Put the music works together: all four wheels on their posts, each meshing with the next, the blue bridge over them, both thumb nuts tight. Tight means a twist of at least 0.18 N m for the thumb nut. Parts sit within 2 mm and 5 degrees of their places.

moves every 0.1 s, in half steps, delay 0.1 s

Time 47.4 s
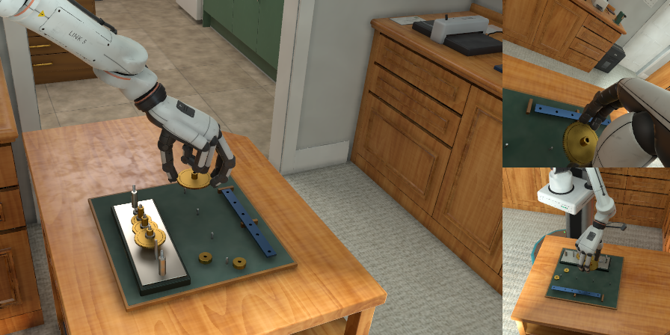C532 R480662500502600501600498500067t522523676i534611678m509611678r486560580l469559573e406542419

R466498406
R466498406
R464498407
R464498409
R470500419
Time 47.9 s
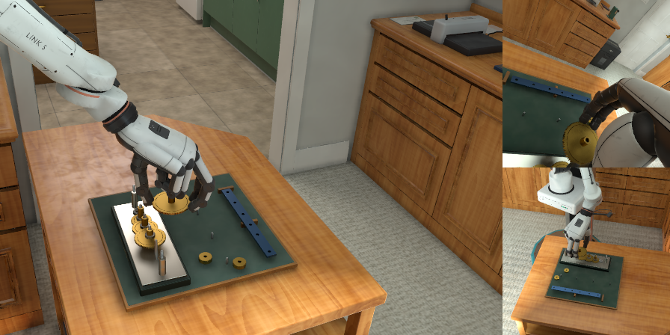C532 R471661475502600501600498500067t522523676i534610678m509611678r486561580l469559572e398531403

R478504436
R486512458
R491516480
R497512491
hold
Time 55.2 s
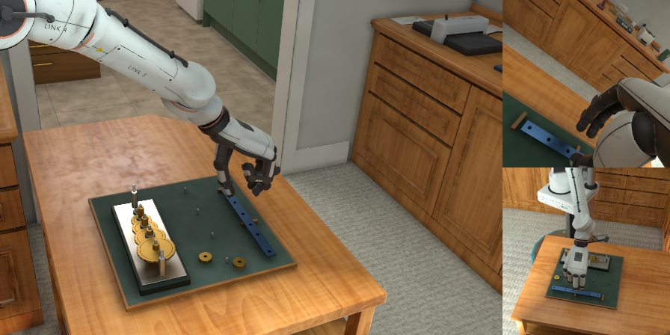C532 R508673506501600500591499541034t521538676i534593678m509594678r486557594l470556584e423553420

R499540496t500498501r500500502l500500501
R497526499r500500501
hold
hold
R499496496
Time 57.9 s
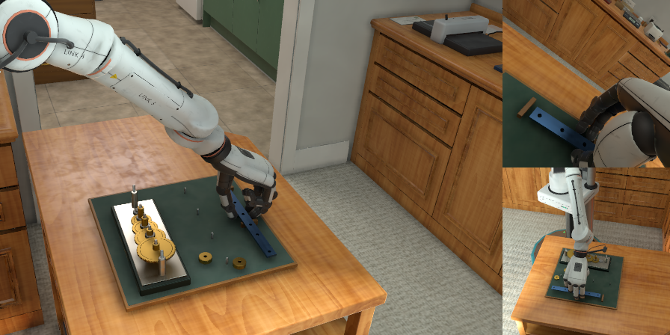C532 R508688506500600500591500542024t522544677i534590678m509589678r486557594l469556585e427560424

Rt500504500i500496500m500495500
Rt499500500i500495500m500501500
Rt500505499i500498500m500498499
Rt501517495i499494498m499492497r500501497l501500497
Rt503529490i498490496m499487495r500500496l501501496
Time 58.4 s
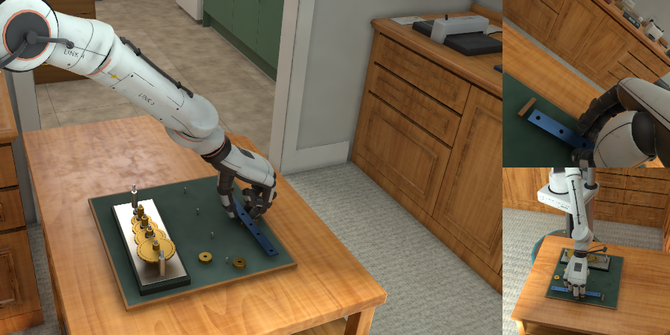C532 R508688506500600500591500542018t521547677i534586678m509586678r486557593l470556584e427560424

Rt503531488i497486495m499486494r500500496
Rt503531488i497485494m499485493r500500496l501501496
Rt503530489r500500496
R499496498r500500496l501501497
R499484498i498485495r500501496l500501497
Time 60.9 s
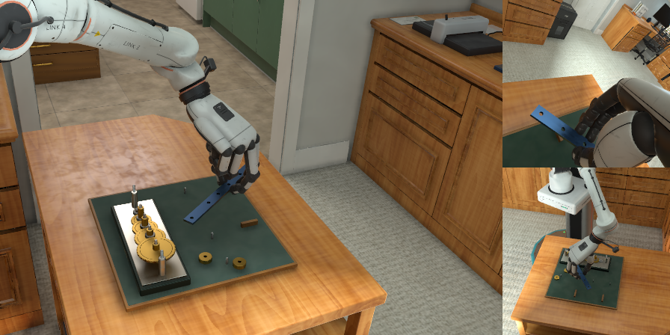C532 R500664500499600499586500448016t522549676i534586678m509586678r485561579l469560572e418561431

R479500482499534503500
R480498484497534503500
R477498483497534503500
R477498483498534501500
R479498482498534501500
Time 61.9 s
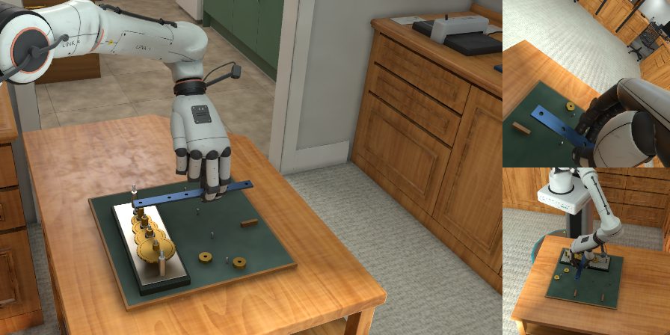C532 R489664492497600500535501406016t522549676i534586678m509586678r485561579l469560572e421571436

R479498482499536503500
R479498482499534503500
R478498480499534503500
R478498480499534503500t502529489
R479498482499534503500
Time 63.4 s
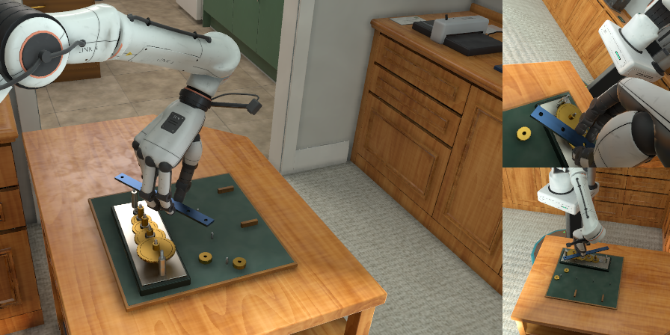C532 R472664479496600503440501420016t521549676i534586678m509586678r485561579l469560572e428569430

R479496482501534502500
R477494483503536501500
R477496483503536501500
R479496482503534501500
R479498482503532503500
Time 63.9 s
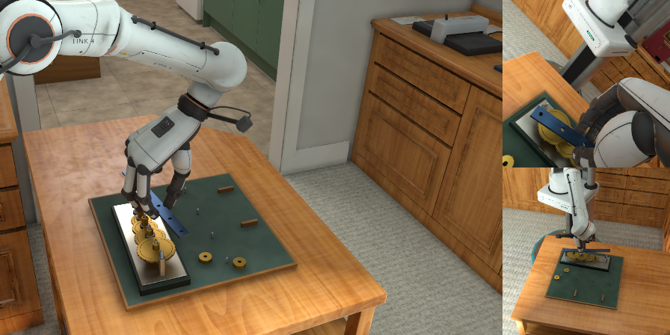C532 R466665475497600505417501444016t521549676i534586678m509586678r485561579l469560572e428561424

R479498482503532503500
R482506485501520502500
R488512489
R494510494
R497502497
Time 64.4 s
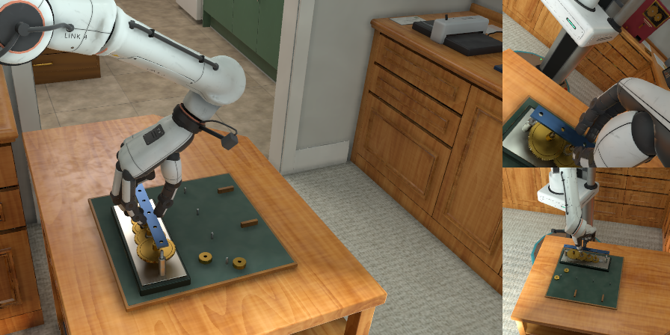C532 R462667472498600506408500460016t521549676i534586678m509586678r485561579l469560572e428556419

hold
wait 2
R499498496502502499500
R499500496501502497500
R499500496500500494500
R497502499501500491500
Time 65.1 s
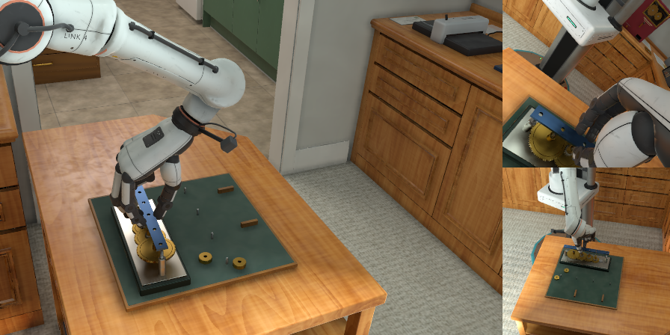C532 R462668472498600507408501461016t521549676i534586678m509586678r485561579l469560572e428556419

R497502497502500493500
R499502496501500496500
R499504496
R497508499
R497508499
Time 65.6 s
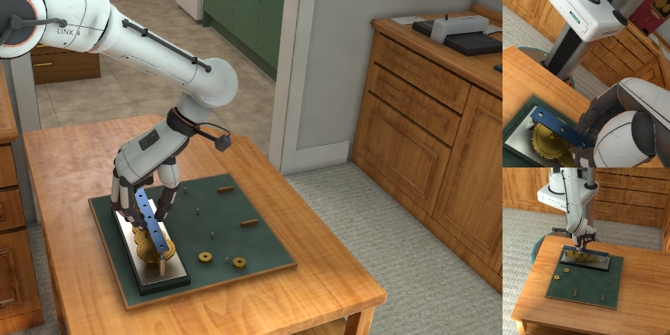C532 R462669471503600507408506461016t521549676i534586678m509586678r485561579l469560572e426554418

R497506499
R499506498
R499508498
R499506496
R497506497
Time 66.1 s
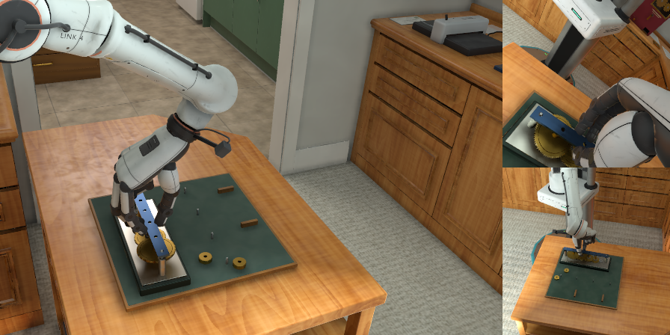C532 R462672472503600507408506461016t521549676i534586678m509586678r485561579l469560572e427555419

R497506499
R499508498
R499506498
hold
R497500499
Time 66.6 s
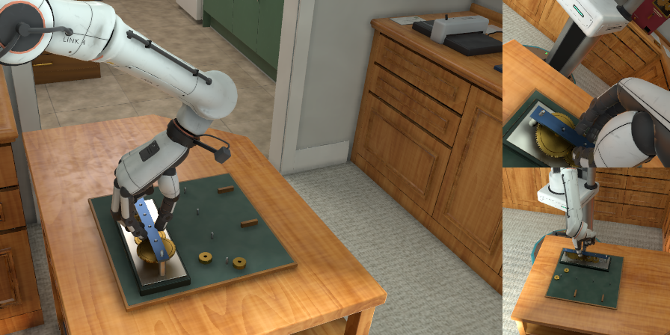C532 R462675472503600507408506461016t521549676i534585678m509586678r485561579l469560572e427556420

hold
R499496498
hold
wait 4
R497498499t502525491i498486495m500487494
Rt501511497i499494498m500494498
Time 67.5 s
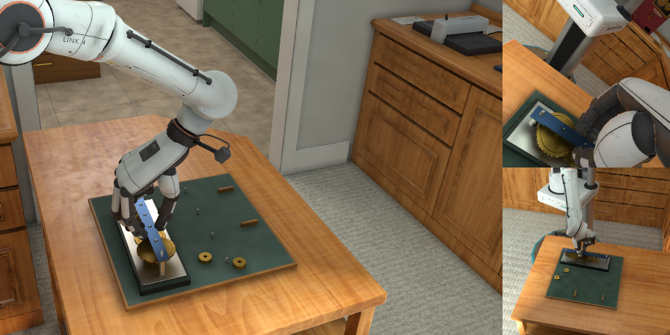C532 R462675472503600507408506461016t521549676i534585678m509586678r485561579l469560572e427556420

Rt500499500i500501500m499500500
Rt500499500m499501500
Rt500499500i500502500m500502500
Rt500499500i500502500m500502500
Rt500496500i500505500m500505500r500500501l500500501
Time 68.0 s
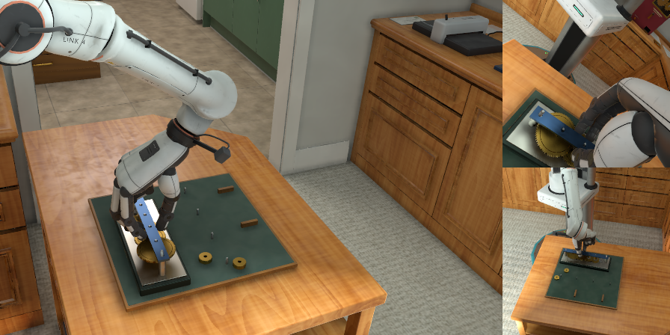C532 R462675472503600507408506461021t521546677i534588678m509588678r485561579l469560572e427556420

Rt500492499i500507500m500507499r500500504l500499502
Rt500493500i500505500m500505500r500499506l501497507
Rt500496500r500498505l501496509
Rr500497509l501499505
Rl500501504
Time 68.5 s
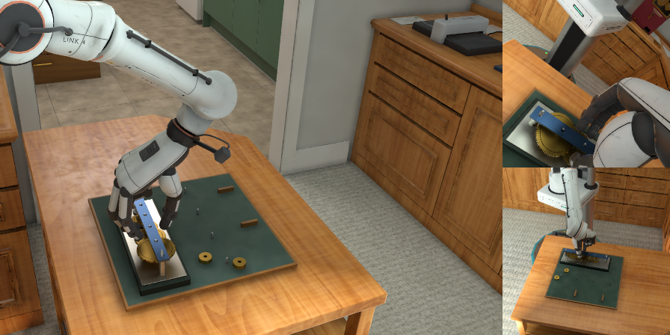C532 R462675472503600507408506461035t521538677i534594678m509594678r485559586l469556580e427556420

Rr501498505l501500502
R499486496r500500503l501500502
R499472496t500499500i500502500m500502500r500500502l501499502
R499458498500498500500
R500450500
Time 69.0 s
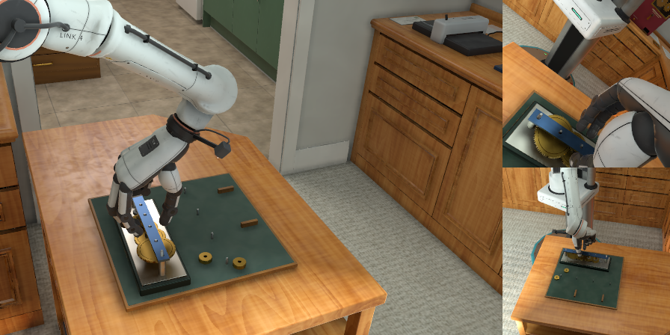C532 R462671471503600507408506461036t521538677i534595678m509595678r486557594l470556583e427555419

R506454500498488501500l501499501
R516466497496474501500
R526480495496466501500
R532492495497464499500
R534498495497464499500
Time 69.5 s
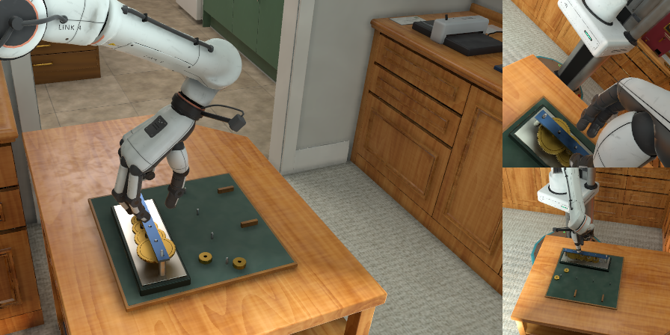C532 R468662471501600506420505440038t521537676i534596678m509596678r486557594l470555585e426556420

R534500495496466499500
R536500494496466499500
R537500496497466499500
R535500496497466497500
R534500495497464497500
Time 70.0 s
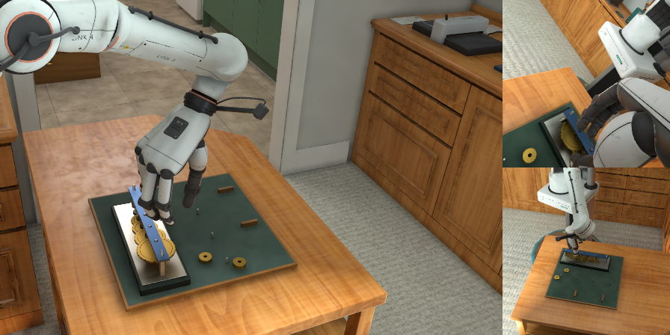C532 R477662470499600504441503419038t521537676i534596678m509596678r486557594l470555585e428561423

R534502495497464497500
R534504495497466497500
R532510495497466497500
R530516496497466497500
R524520496497466497500
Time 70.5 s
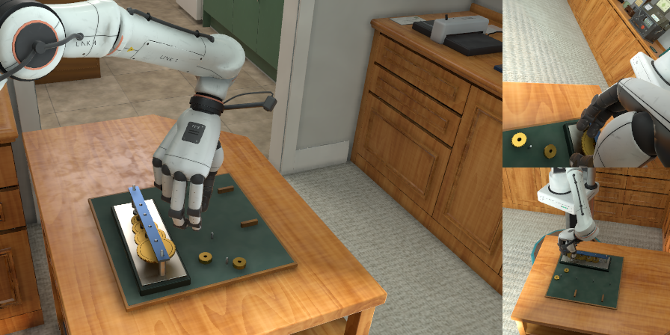C532 R486663469499600501472501404038t521537676i534596678m509596678r486557594l470555585e428564426

R516526497499466498500
R509532497499470498500
R504536499499476496500
R499546498499486496500
R499556498
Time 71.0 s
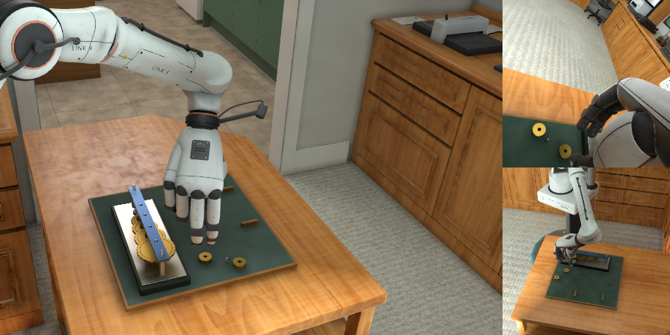C532 R490673469500600500499500400038t521537676i534596678m509596678r486557594l470555585e427565428

R499552496
R499536498502500499500
R497518499
hold
hold
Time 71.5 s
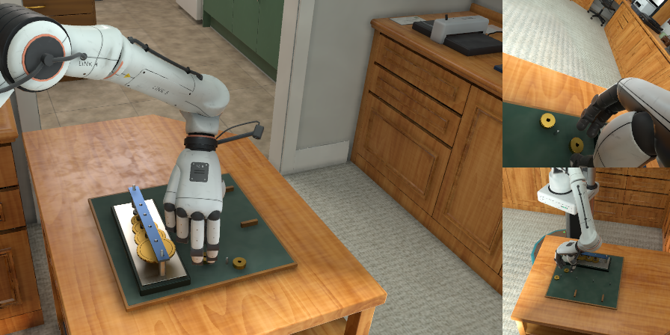C532 R490683469500600500500500400038t521537676i534596678m509596678r486557594l470555585e428570430

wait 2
R499500496
hold
R499504498
R499506498
R497508499
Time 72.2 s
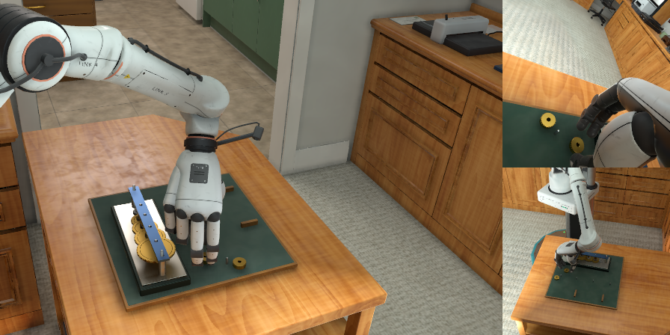C532 R490684469500600500500500400038t521537676i534596678m509596678r486557594l470555585e429570430

R497508499
R499508498
R499508498
R499508498
R497508497
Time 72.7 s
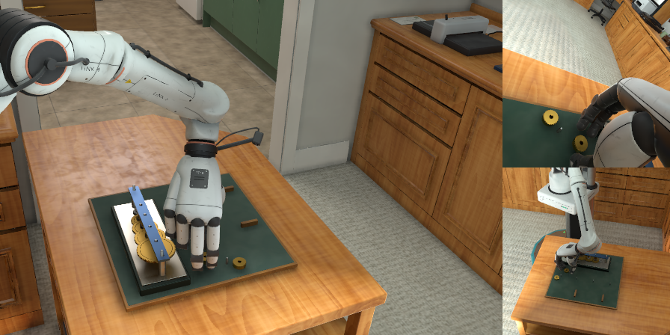C532 R490687469500600500500500400038t521537676i534596678m509596678r486557594l470555585e429572431

R497504497
hold
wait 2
Rt500501500i500499500m500498500
Rt500505500i500496500m500495500
Rm500495500
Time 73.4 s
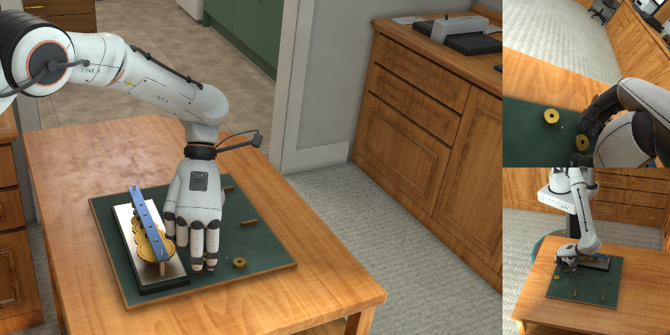C532 R490688468500600500500500400037t521538676i534596678m509595678r486557594l470555585e429572431

Rt500504500i500496500m500495500
Rt500504500i500496500m500495500
Ri500496500m500495500
Rt500504500i500496500m500495500
Rt500504500i500496500m500494500
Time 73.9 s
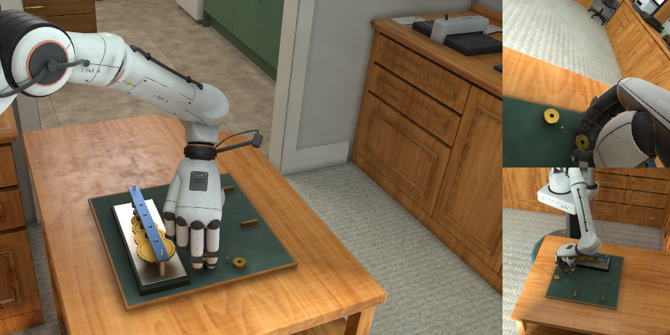C532 R490688468500600500500500400023t521544677i534589678m509587678r486557594l470555585e429572431

Rt500499500i500496500m500500499
Ri500496500
Ri500495500
Rt501506499i499500500m500496500r500500499
Rt501510498i499499499m500494499r500500496l500500497
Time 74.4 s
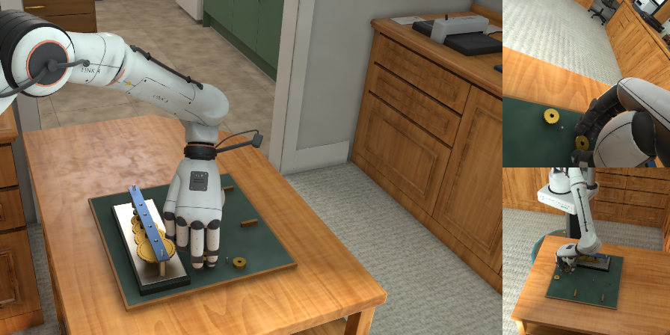C532 R490688468500600500500500400021t521543677i534583678m509587677r486557594l470555585e429572431

Rt501508498i499500499m500495499l501500496
Ri500497499r500500496
Rt500508498m500495498r500500496l501501496
Rr500500496
R499486498t500509498i499497499r500501496l501501497
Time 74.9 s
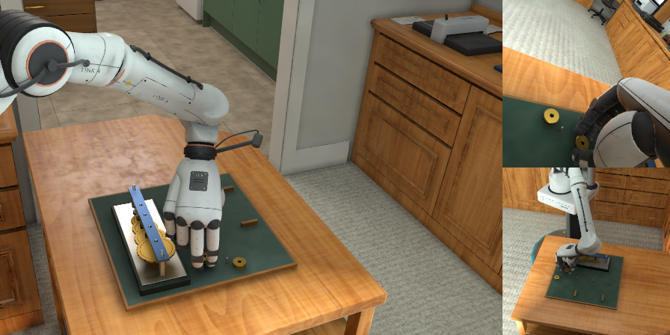C532 R490688468500600500500500400018t522546676i534584678m509585678r486557588l470556579e429572431

R499470498m500494498r500501496l500501497
R499446498r500501496l500501497
R497426499r500501496l500501497
R497416497t500511497i499496498m500493497r499501497l500501497
R494418496t500512497r499501497
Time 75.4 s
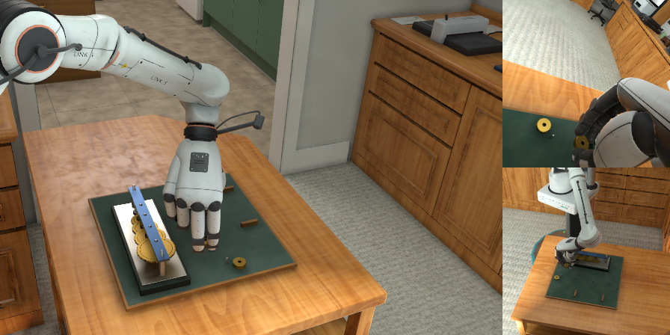C532 R490675469500600500500500400018t521546676i533584678m509585678r486558582l470558574e427567429

R482438485r499502498l500501498
R464460470l500501499
R444478454r500502499
R429490442
R432498445
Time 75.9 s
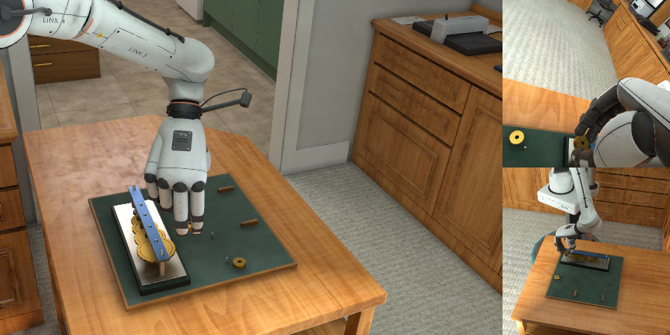C532 R481663461501600501500501400017t521546676i533584677m509585678r486560580l469559572e421553422

R446502453
R464510468
R482518485
R494516494
Ri500497500m499492497
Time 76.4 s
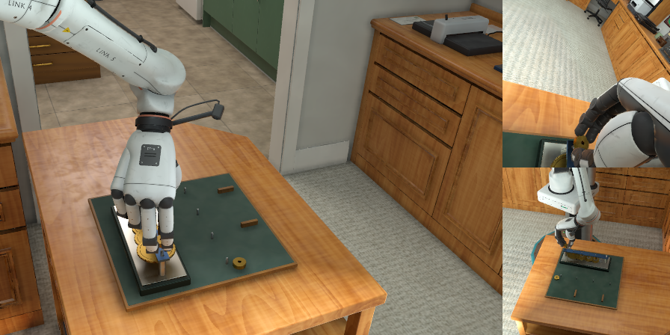C532 R471666452501600500500500400017t521546676i533584677m509585678r486561580l469559572e414544416

hold
hold
hold
hold
R501500497
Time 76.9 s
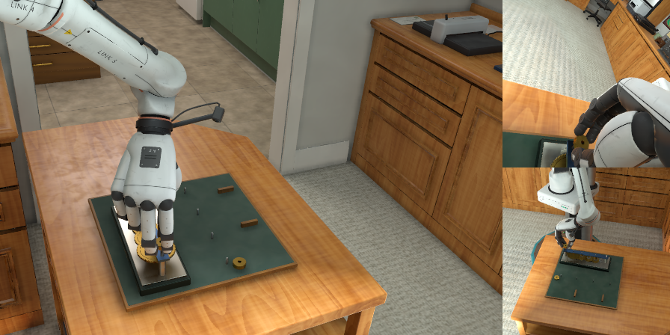C532 R471667452500600500500500400017t521547676i534584678m508585678r486561580l469559572e414544416

R501504497
R499506498
R497508499
R497508499
R499508498
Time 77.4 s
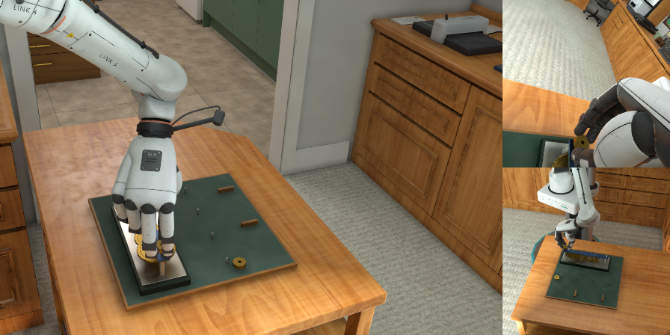C532 R471669452500600500500500400017t521547676i534584678m508585678r486561580l469559572e415545417

R499508498
R499506498t500509498
Rt500507498i499498499m500494497
hold
Rt500509498i499497499m500493497
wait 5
Rt500504499i500498499m499499499r500500501l500500501
Rt500496500i503503500m497503500r500499503l500499502
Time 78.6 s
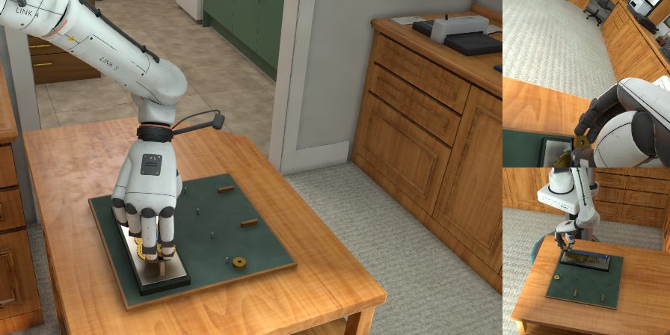C532 R471670452500600500500500400017t521547677i534585678m508585678r486561580l469559572e415546418

Rt499495500m498504500r500499504l501499503
Rt496496500i505501500m501505500l501499503
Rt492499500i506496500m506505500r500500503
Rt490502500i506493500m509504500l500500502
Rt492504500i504493500m508502500r500499502
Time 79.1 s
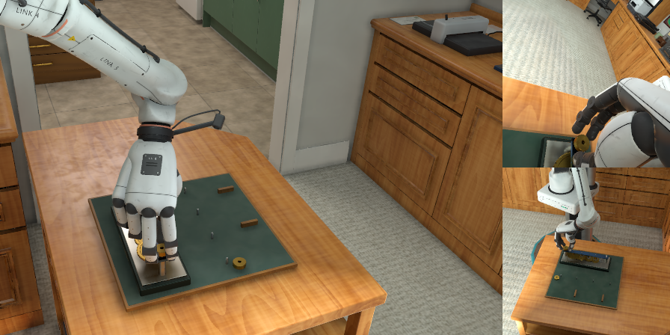C532 R471670452500600500500500400024t515542677i541585678m510591678r486559584l469558576e415546418

Rt497506500i500494500m504499500r500499502l501500502
Rt502510499i496494499m501495499
Rt505511499i494494499m499492499
Rt507508499i496497499m499493499r500500501
Ri497498499m498493498
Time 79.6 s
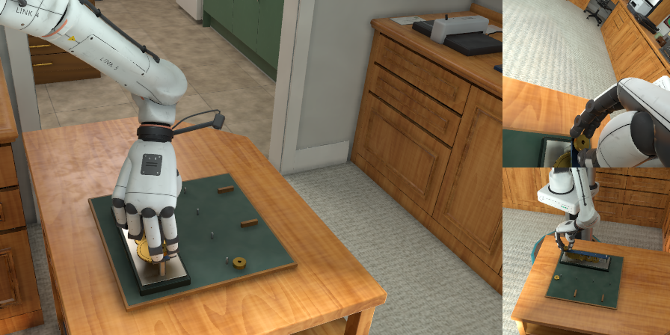C532 R471670452500600500500500400013t510549677i540577678m516589678r486559587l469558578e415546418

Rt508507498i496499499m497493498l500500501
Rt509507498i495500499m495493498
Rt510508497i494500498m494492498
Rt510508497i493500498m494491498
Rt510509497i493499498m494490498r500500501
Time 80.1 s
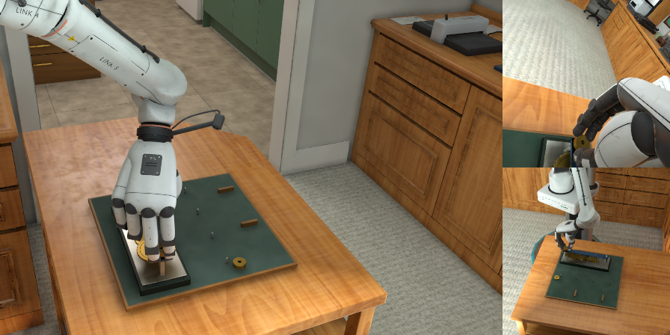C532 R471670452500600500500500400016t518547677i535583678m510585677r486559588l469558579e415546418

Rt509510498i493498499m496490499
Rt507511498i494497499m497491499
Rt504501500i497502500m497498500
Rt504498500i500504500m496501500
Rt502496500i502504500
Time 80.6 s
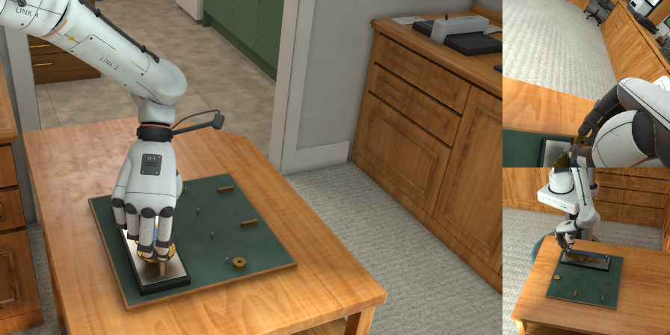C532 R471670452500600500500500400016t529547677i526589678m503579678r486559588l469558579e415546418

Rt497496500i505502500m499505500
Rt489496500i510496500m506509500
Rt483499500i513490500m512511500
Rt483502499i511488499m514509500
Rt490505499i505490499m510503499
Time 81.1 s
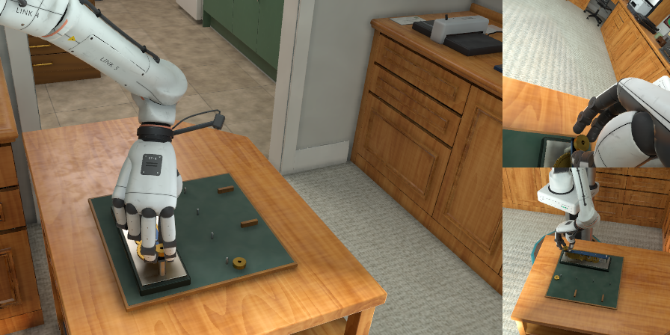C532 R471670452500600500500500400024t517542677i540585679m509590678r486559588l469558579e415546418

Rt498509499i499493499m504497499
Rt503511499i495494499m500493499
Rt506509499i495496499m498492499
Ri496498499
Rt507507499i497499499m497493498
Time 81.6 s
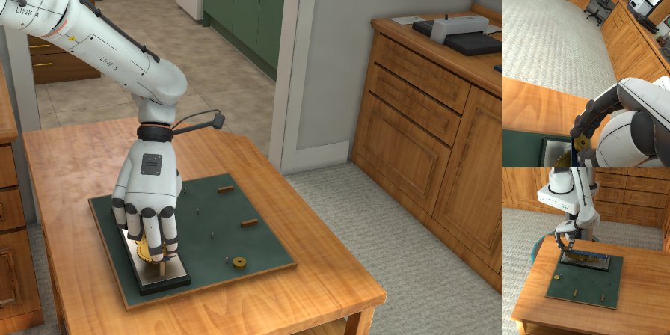C532 R471670452500600500500500400013t511549677i539577678m516589678r486559588l469558579e415546418

Rt508507498i496500499m496493498
Rt510507498i495501499m494491498
Rt511508498i494501499m494490498
Rt511509497i493500498m494489498
Rt510511497i493499498m495489498
